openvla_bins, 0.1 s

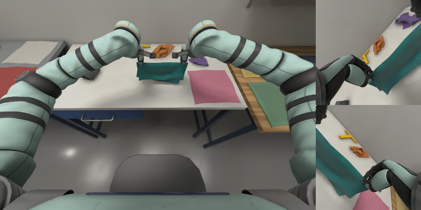R 120 -202 505, 0 42 91, 0 -91 42, 0, tips 14 36 102, 18 48 104, 3 48 104. L -80 -202 507, 0 42 91, 0 91 -42, 0, tips 14 -35 102, 18 -48 104, 4 -49 104. Base. Head 0 50. Camera 1306, 0 -50 -87

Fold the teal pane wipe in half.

128 118 129 125 128 128 0 128 128 128 128 128 128 128 128 128 128 119 129 125 128 128 0 128 128 128 128 128 128 128 128 128 128 128 128 128 128
